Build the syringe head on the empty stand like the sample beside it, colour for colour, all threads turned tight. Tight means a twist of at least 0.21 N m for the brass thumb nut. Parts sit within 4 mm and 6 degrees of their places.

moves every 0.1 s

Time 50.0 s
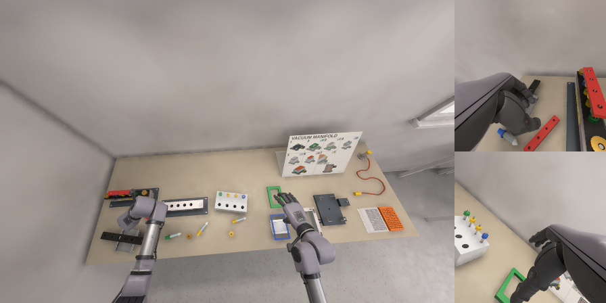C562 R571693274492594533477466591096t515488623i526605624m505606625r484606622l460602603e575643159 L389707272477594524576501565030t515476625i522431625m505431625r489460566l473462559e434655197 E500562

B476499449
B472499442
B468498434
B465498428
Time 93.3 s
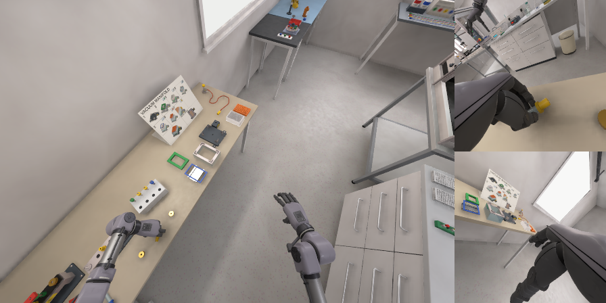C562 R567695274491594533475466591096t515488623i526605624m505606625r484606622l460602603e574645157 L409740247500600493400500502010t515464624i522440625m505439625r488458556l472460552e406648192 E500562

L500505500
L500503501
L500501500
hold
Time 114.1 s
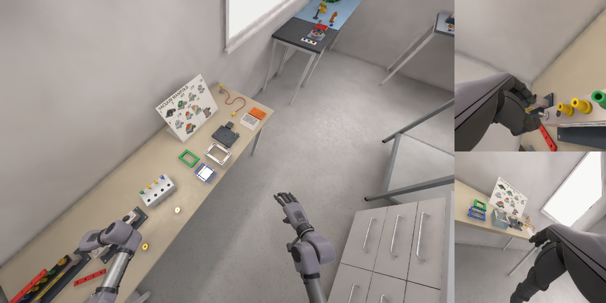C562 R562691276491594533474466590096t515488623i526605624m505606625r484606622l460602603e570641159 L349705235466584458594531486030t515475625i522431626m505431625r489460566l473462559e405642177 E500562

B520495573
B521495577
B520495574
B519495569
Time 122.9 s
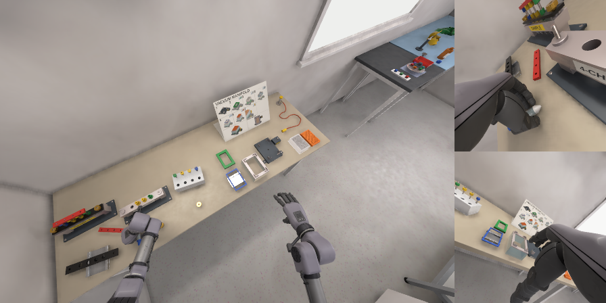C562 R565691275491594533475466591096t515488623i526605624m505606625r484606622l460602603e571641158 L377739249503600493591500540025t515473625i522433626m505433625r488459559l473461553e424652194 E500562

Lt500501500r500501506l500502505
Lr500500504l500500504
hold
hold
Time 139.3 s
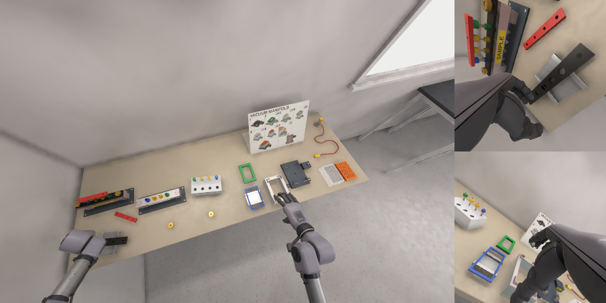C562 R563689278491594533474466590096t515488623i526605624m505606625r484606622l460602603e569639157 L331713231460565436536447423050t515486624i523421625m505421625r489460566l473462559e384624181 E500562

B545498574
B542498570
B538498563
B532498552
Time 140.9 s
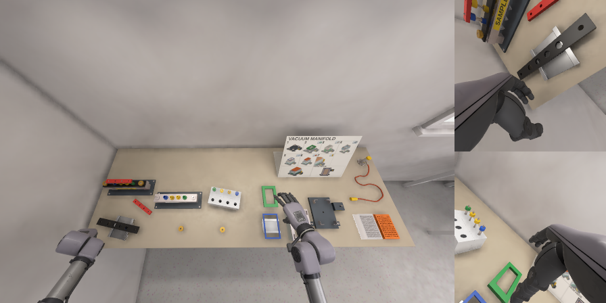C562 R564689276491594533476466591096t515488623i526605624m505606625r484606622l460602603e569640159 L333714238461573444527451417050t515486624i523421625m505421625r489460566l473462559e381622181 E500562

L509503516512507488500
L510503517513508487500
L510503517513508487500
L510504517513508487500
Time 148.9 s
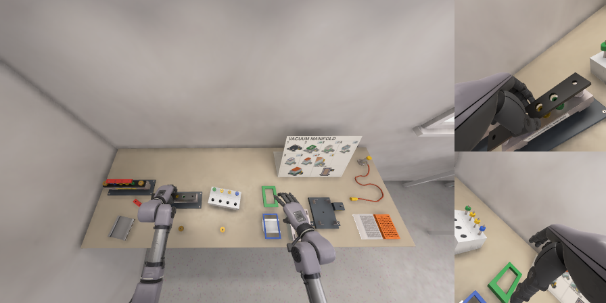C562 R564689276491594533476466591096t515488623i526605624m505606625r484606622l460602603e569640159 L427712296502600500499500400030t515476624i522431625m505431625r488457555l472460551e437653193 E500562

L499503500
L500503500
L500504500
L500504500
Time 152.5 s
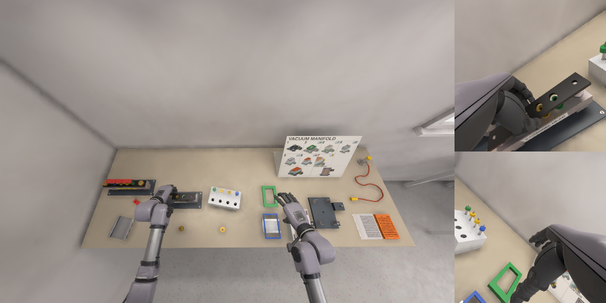C562 R564689276491594533476466591096t515488623i526605624m505606625r484606622l460602603e569640159 L426713296509600499499499400030t515476624i522431625m505431625r488457555l472460551e432652193 E500562

L501501500501500503500
L501502499500500503500
L500502499500500503500
L500502500500500503500
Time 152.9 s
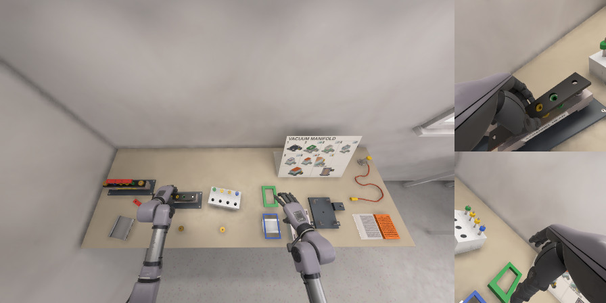C562 R564689276491594533476466591096t515488623i526605624m505606625r484606622l460602603e569640159 L426714296504600500499500400030t515476624i522431625m505431625r488457555l472460551e435653193 E500562

L501502500
L501501500500500501500
hold
hold
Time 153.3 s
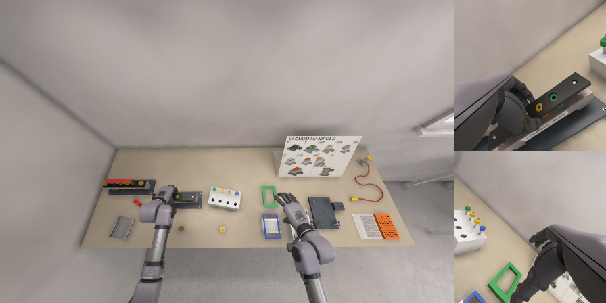C562 R564689276491594533476466591096t515488623i526605624m505606625r484606622l460602603e569640159 L426714296502600500499500400030t515476624i522431625m505431625r488457555l472460551e436653193 E500562

hold
L500501501
L500503500
L500506500
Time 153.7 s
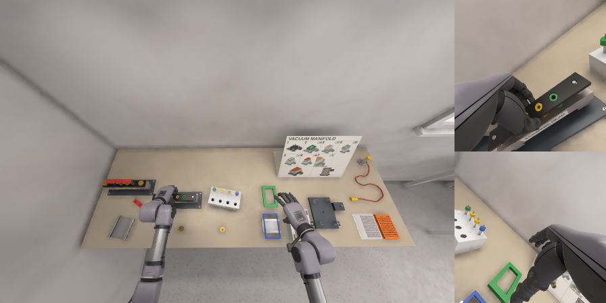C562 R564689276491594533476466591096t515488623i526605624m505606625r484606622l460602603e569640159 L426715296502600500499500400030t515476624i522431625m505431625r488457555l472460551e436653193 E500562

L500508500
L500507500
L500504500
L500502500
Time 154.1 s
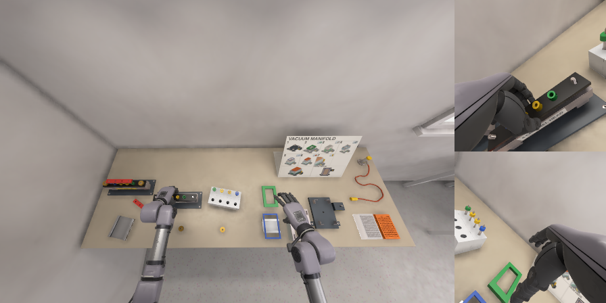C562 R564689276491594533476466591096t515488623i526605624m505606625r484606622l460602603e569640159 L426718296502600500499500400030t515476624i522431625m505431625r488457555l472460551e436653194 E500562

Lt502472491
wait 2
L499500500t501485496i499508498m500507498
Lt501500500i500501500m500501500
Lt500501500i500499500m500499500
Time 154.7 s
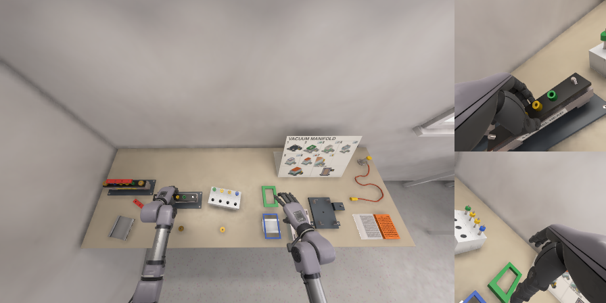C562 R564689276491594533476466591096t515488623i526605624m505606625r484606622l460602603e569640159 L426718296502600500499500400032t515477624i522431626m505431625r488457555l472460551e436653194 E500562

hold
Lt500499500i500499500m500499500
Lt500501500i500499500m500499500
Lt500504500i501495500m500495500r500500501
Lt500506500i501494500m500493500r500502505l500501504
Lt500504500m500495500r500503506l501503505
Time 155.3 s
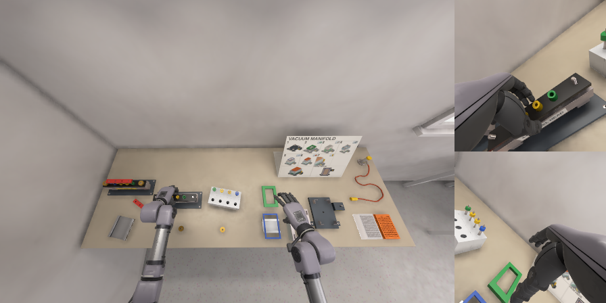C562 R564689276491594533476466591096t515488623i526605624m505606625r484606622l460602603e569640159 L426718296502600500499500400042t515482625i523425626m505425625r488458557l472460552e436653194 E500562

Lr500502507l501502506
Lr500501505l500501504
Lt500499500r500500504l500500503
Ll500500502
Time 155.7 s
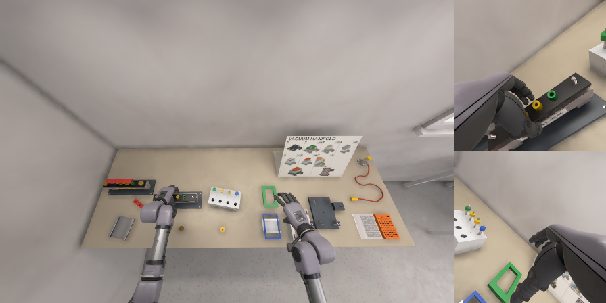C562 R564689276491594533476466591096t515488623i526605624m505606625r484606622l460602603e569640159 L426718296502600500499500400046t515484625i523423626m505423625r489460565l473462559e436653194 E500562

hold
hold
L500495500
L501489499t500499500i500502500m500502500
L501482496503501501500
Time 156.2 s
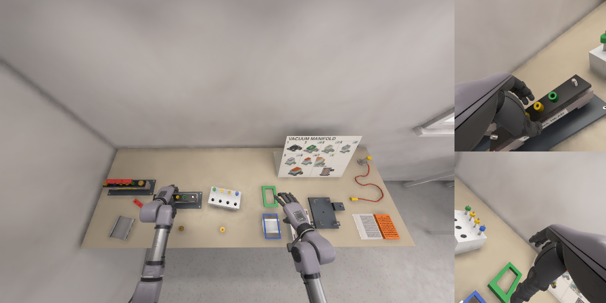C562 R564689276491594533476466591096t515488623i526605624m505606625r484606622l460602603e569640159 L426716296502600500499500400045t515483625i523423626m505423625r489460566l473462559e436653193 E500562

L503478490506502502500
L505482480511504503500
L507489471514506504500
L509496460513509505500
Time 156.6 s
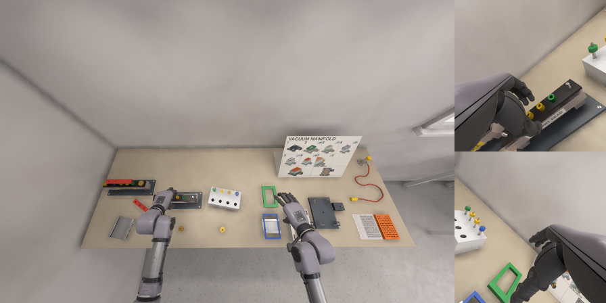C562 R564689276491594533476466591096t515488623i526605624m505606625r484606622l460602603e569640159 L428709289498599514493513401043t515482625i523425626m505425625r489460566l473462559e437650180 E500562

L511502455509511504500
L512512452503512503500
L511522454496512501500
L510528458490511499500
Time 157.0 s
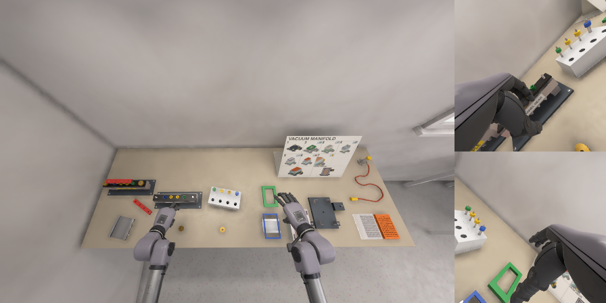C562 R564689276491594533476466591096t515488623i526605624m505606625r484606622l460602603e569640159 L433713270497598519476518405043t515482625i523425626m505425625r489460566l473462559e438642163 E500562

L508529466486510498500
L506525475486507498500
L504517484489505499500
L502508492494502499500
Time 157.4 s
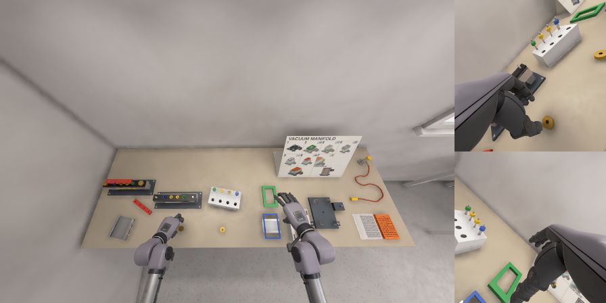C562 R564689276491594533476466591096t515488623i526605624m505606625r484606622l460602603e569640159 L435723258500600502466502406043t515482625i523425626m505425625r489460566l473462559e436642162 E500562

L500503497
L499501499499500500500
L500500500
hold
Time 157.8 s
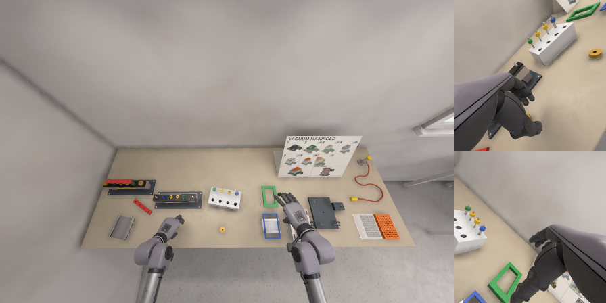C562 R564689276491594533476466591096t515488623i526605624m505606625r484606622l460602603e569640159 L435724257500600500466500406043t515482625i523425626m505425625r489460566l473462559e436642163 E500562

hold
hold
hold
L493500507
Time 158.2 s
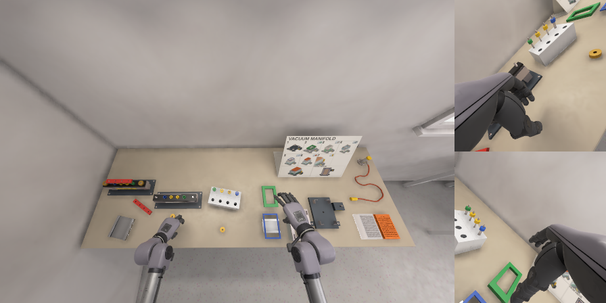C562 R564689276491594533476466591096t515488623i526605624m505606625r484606622l460602603e569640159 L435724257500600500466500406043t515482625i523425626m505425625r489460566l473462559e436642163 E500562

L485500516
L474500527
L468500533
L471499529
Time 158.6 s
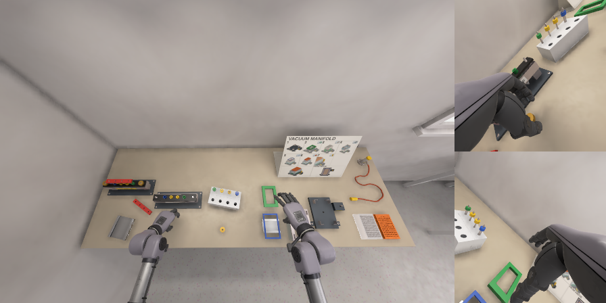C562 R564689276491594533476466591096t515488623i526605624m505606625r484606622l460602603e569640159 L426724267500600500466500406043t515482625i523425626m505425625r489460566l473462559e426645171 E500562

L479499522
L490500510
hold
hold
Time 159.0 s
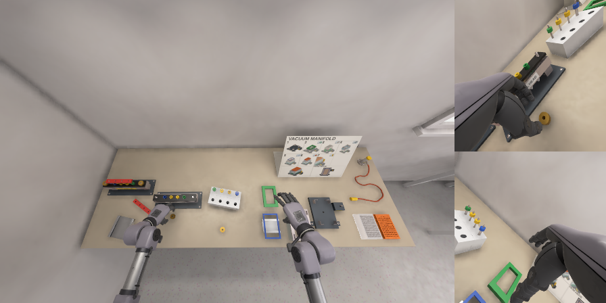C562 R564689276491594533476466591096t515488623i526605624m505606625r484606622l460602603e569640159 L420724273500600500466500406043t515482625i523425626m505425625r489460566l473462559e420645176 E500562

hold
hold
L501505500
L501512500t500498500i500501500m500501500
L501520500t500496499i500503499m500502499
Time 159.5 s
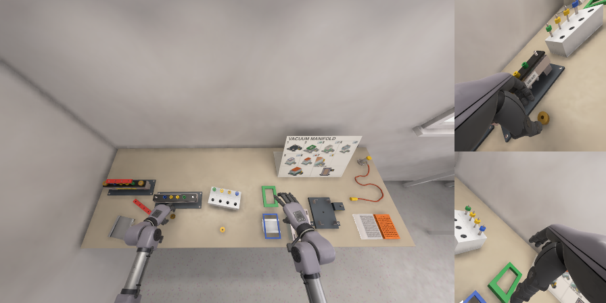C562 R564689276491594533476466591096t515488623i526605624m505606625r484606622l460602603e569640159 L421726273500600500466500406042t515482625i523425626m505425625r489460566l473462559e421646177 E500562

L500524499501500500500t500499500i500501500m500501500
L500524499
L500520499t500501500
L500513500
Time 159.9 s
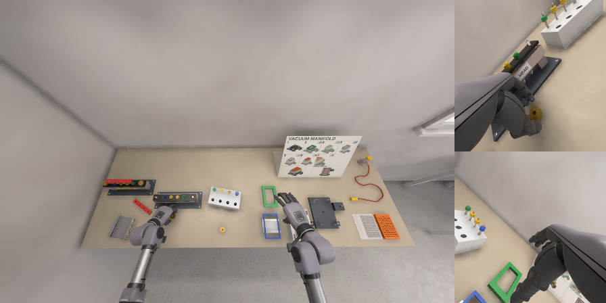C562 R564689276491594533476466591096t515488623i526605624m505606625r484606622l460602603e569640159 L421735272500600501466501406040t515481624i523426626m505426625r489460566l473462559e424648181 E500562

L500507500
L500503500
hold
hold
Lt500499500i500503500m500502500
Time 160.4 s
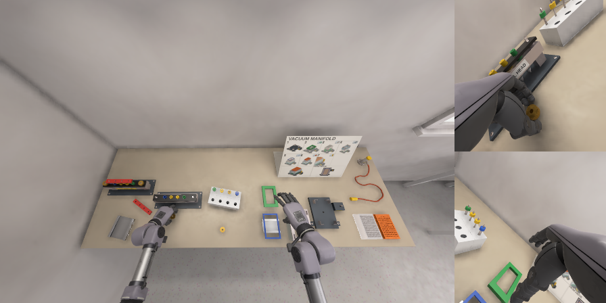C562 R564689276491594533476466591096t515488623i526605624m505606625r484606622l460602603e569640159 L421737272500600501466501406040t515480624i523426626m505426625r489460566l473462559e424648182 E500562

Lt500495500i499506500m500505500
Li499506500m500505500
Lt500496500i499507500m500505500
Lt500496500i499507500m500505500
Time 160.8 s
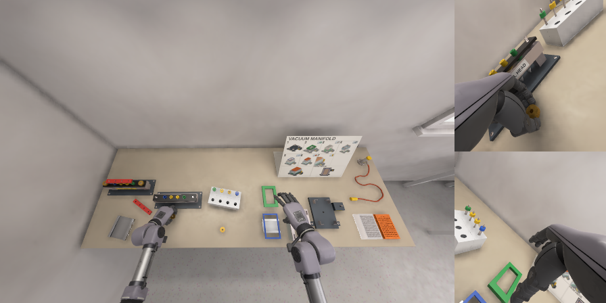C562 R564689276491594533476466591096t515488623i526605624m505606625r484606622l460602603e569640159 L421737272500600501466501406028t515476624i522434626m505432625r489460566l473462559e424648182 E500562

Li499507499m500505500
Lt500496500i499507499m500505500
Lt500501500i500502499m500505500
Lm500505500
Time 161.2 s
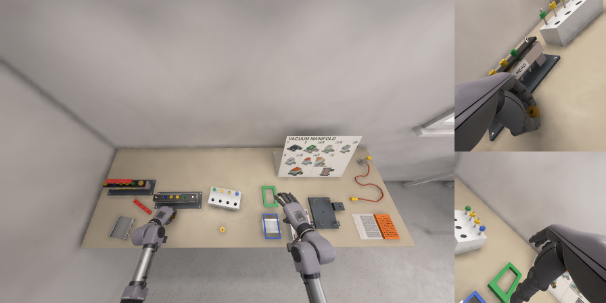C562 R564689276491594533476466591096t515488623i526605624m505606625r484606622l460602603e569640159 L421737272500600501466501406023t515476625i522438625m505438626r489460566l473462559e424648182 E500562

Lt501494499i500503499m500501499
Lt501485497i499507499m500503498r500500498l500500498
Lt501481495i499508498m500505497r500500497
Lt501483496i499509497m500507497l500500497
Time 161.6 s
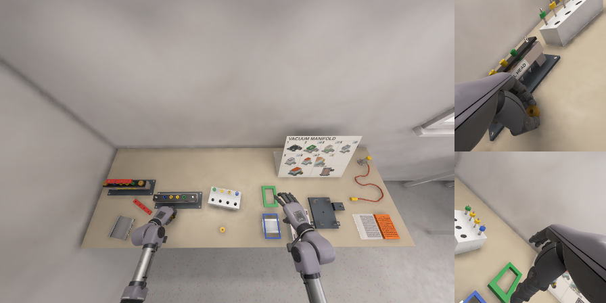C562 R564689276491594533476466591096t515488623i526605624m505606625r484606622l460602603e569640159 L421737272500600501466501406020t514473624i522438626m505438625r489460563l473462558e424648182 E500562

L500498500i499510497r500500497
L500494500r500500497l500500498
L500486500t502484496l500500498
L500479500r500499497l500500498
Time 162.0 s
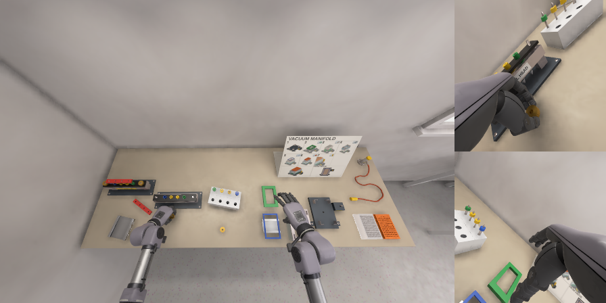C562 R564689276491594533476466591096t515488623i526605624m505606625r484606622l460602603e569640159 L421733272500600501466501406020t514473624i522438626m505438625r489460560l473462555e424648180 E500562

L500478500
L500482500t503482495i499511497m500508497r500499497l500499498
L500490500t503480494i499512496m500509496l500499498
L500497500t503478493m500510496r500499498l500499498
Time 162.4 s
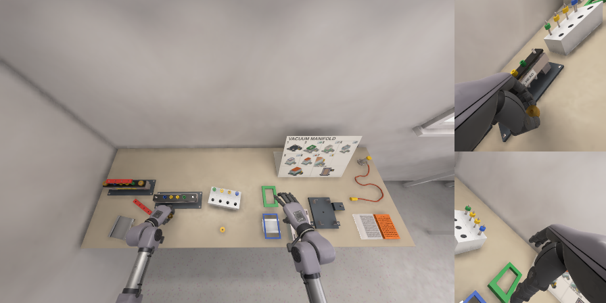C562 R564689276491594533476466591096t515488623i526605624m505606625r484606622l460602603e569640159 L421727272500600501466500406020t515473624i522439626m505438625r488459557l473461552e422646177 E500562

Li499513495
Lr500499499l500499499
L500499501
L498495502502499501500
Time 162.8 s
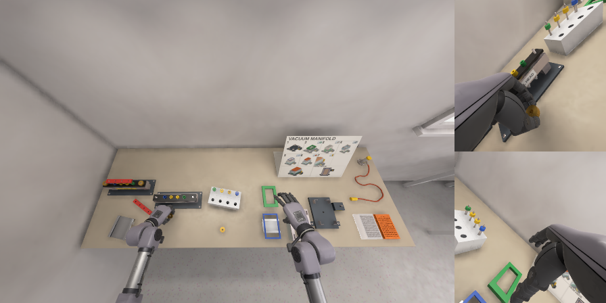C562 R564689276491594533476466591096t515488623i526605624m505606625r484606622l460602603e569640159 L421727273500600501466501406020t515473624i522439626m505438625r488457556l472460551e422646177 E500562

L495489505505498502500
L490481509509495503500
L486473515511493504500
L481468522510490503500
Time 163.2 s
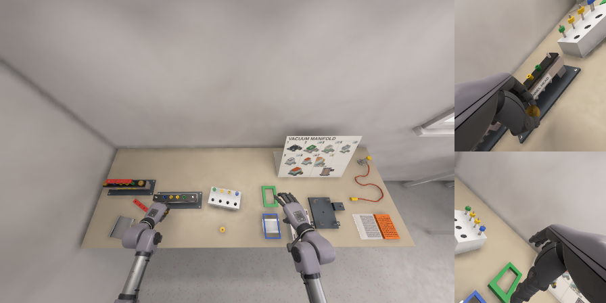C562 R564689276491594533476466591096t515488623i526605624m505606625r484606622l460602603e569640159 L416718278495599513473511404020t515473624i522439626m505438625r488457556l472460551e420645174 E500562

L476468528508488502500
L472474532503487500500
L473484532497487498500
L476493530492488495500
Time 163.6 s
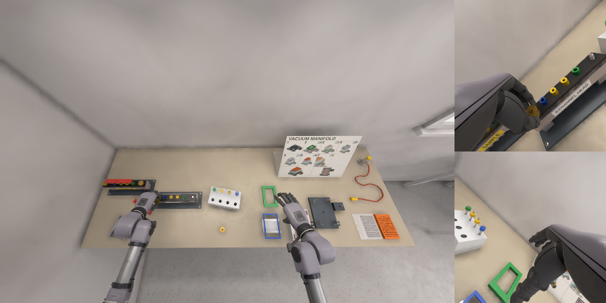C562 R563689276491594533476466591096t515488623i526605624m505606625r484606622l460602603e569640159 L405709291494599513491513401020t515473624i522439626m505438625r488457556l472460551e414645181 E500562

L481500523489491494500
L486502515490494495500
L492502509493497497500
L497502504t502481495i499511497m500508497l500499499
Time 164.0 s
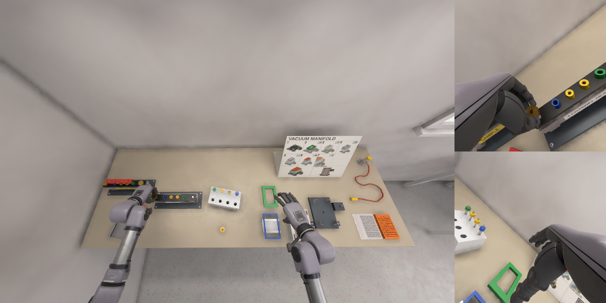C562 R564689276491594533476466591096t515488623i526605624m505606625r484606622l460602603e569640159 L400710296500600501499501400020t515473624i522439626m505438625r488457556l472460551e410646192 E500562

L499500501499499500500t502484496i499509497m500506498
hold
L501500500500500500500m500507497
hold
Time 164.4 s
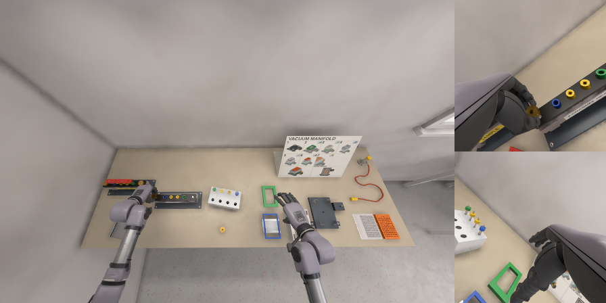C562 R564689276491594533476466591096t515488623i526605624m505606625r484606622l460602603e569640159 L400710296500600500500500400020t515473624i522439626m505438625r488457556l472459550e410646193 E500562

hold
L499503500
L500506500
L500507500
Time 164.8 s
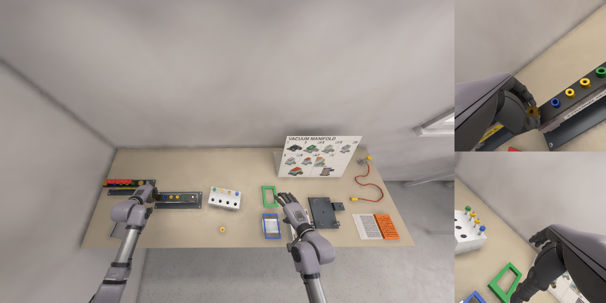C562 R564689276491594533476466591096t515488623i526605624m505606625r484606622l460602603e569640159 L400711296500600500500500400020t515473624i522439626m505438625r488457556l472459550e411646193 E500562

L500507500
L500507500
L500506500
L500504500
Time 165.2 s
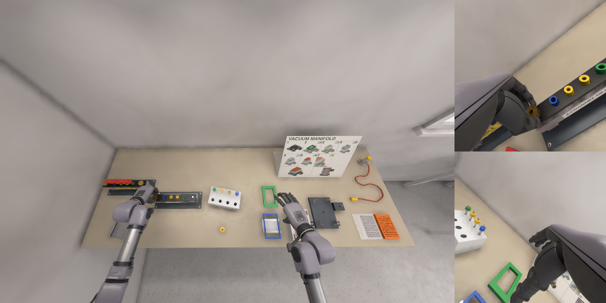C562 R563689276491594533476466591096t515488623i526605624m505606625r484606622l460602603e569640159 L400714296500600500500500400020t515474625i522439625m505438625r488457556l472459550e412647194 E500562

Lt502482495
Lt502480494i499510496m500507497
Lt503478493i499511496m500508497
L500501500500503500500t503477493i499512496
L500501500499520500500
L500502500499539500500
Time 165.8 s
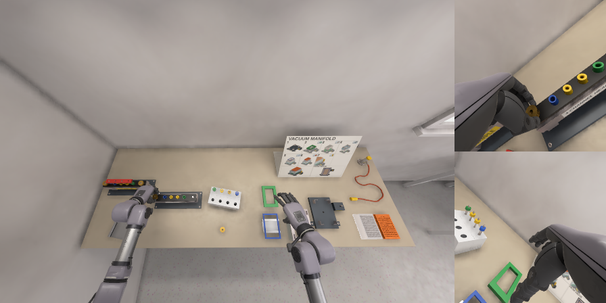C562 R564689276491594533476466591096t515488623i526605624m505606625r484606622l460602603e569640159 L400714296500600500489500401020t515474624i522439625m505439625r488457556l472459550e409646195 E500562

L500501500500550500500
L500501499500552499500
L500501499500552499500
L500501500500553499500
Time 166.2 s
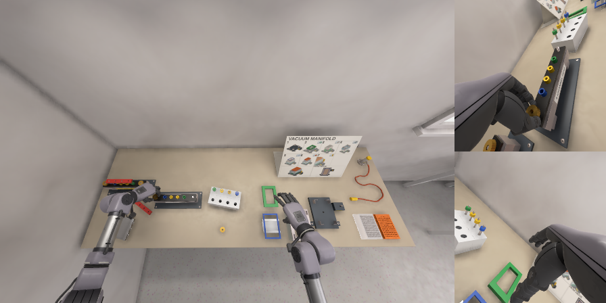C562 R563690276491594533476466591096t515488623i526605624m505606625r484606622l460602603e569640159 L400714296499600500427499432020t516474624i522439625m505439625r488457556l472459550e398641207 E500562

L500501500500552499500
L500501500500552500500t500477493
L499501500500552500500
L499501501499552500500
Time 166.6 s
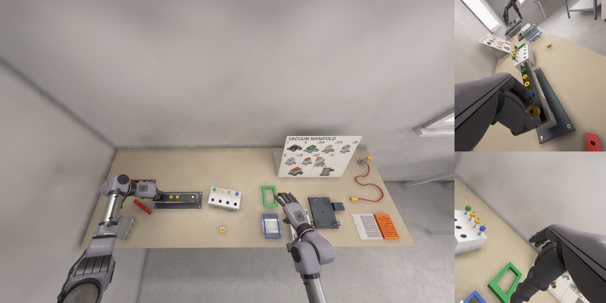C562 R564689276491594533476466591096t515488623i526605624m505606625r484606622l460602603e569640159 L400714295500600501400500498019t516473624i522439626m505439625r488457556l472459550e402640227 E500562

L499501501499553500500
L500501501499548500500t500484496i499510497m500507498
L501500502499531500500t500495499i500504499m500503499
Lt500501500i500501500m500500499
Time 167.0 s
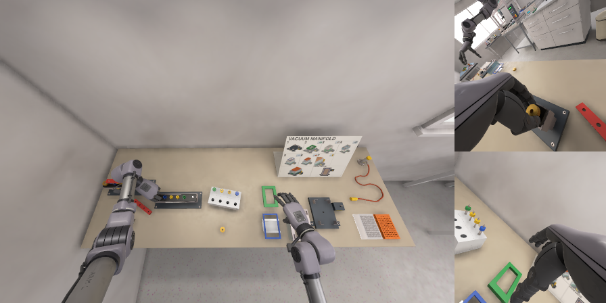C562 R564689276491594533476466591096t515488623i526605624m505606625r484606622l460602603e569640159 L400714295501600500418500557020t516473624i522437626m505438625r488457556l472459550e413638245 E500562

L501501501i500500499m500499500
Lt499501500m500499500
Li500499500m500499500
Lt499503500i500497500m500497500
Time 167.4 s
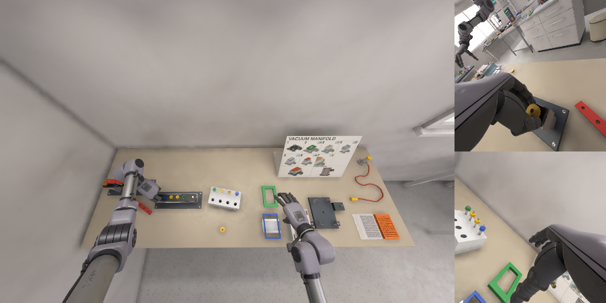C562 R564689276491594533476466591096t515488623i526605624m505606625r484606622l460602603e569640159 L400714296500600500419500559024t516475625i522435626m505436625r488457556l472459550e413638246 E500562

Lt499506499i501492500m500493500r500501503l500501503
Li501491499m500492500r500502506l500501504
Lt500502500i501495500r500502507l500501504
Lt500499500r500501506l500501505
